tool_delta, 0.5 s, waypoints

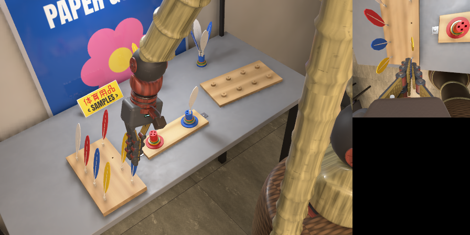R -165 755 635, -24 95 -17, 77 30 56, 0. Base. Camera 873, -5 70 72, 100 7 0

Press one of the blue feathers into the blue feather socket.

R500494485500500500499 B500500500
